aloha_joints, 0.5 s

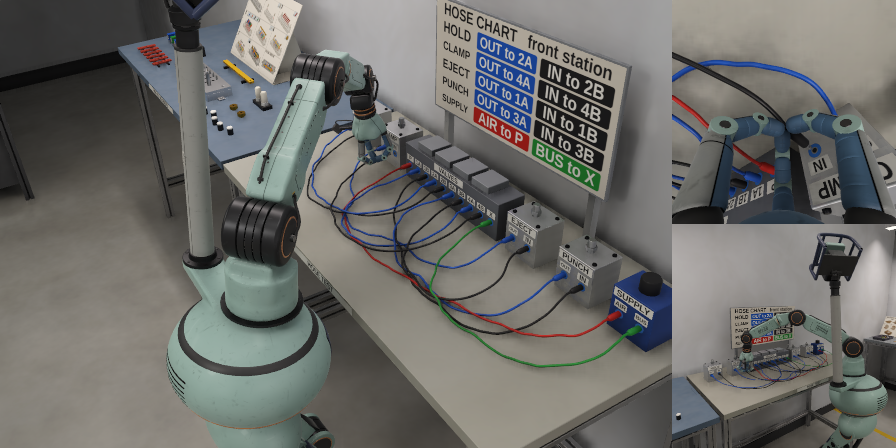R joints -44 53 61 -15 57 32, 499 439 43, 16 -4 -99, 94 32 14, 2, tips 0 -8 132, 11 5 134, -6 1 133. Torso joints 291. Base. Camera -381 -1052 1004, 37 74 -56, 87 -48 -7
[-0.760, 0.922, 1.070, -0.262, 0.989, 0.562, 0.01, 0.000, -0.008, 0.132, 0.011, 0.005, 0.134, -0.006, 0.001, 0.133, 0.291, 0.000, 0.000, 0.000]

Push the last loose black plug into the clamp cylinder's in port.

[-0.749, 0.936, 1.036, -0.245, 1.003, 0.510, 0.00, 0.000, -0.002, 0.128, 0.000, 0.001, 0.127, 0.005, -0.002, 0.126, 0.291, 0.000, 0.000, 0.000]
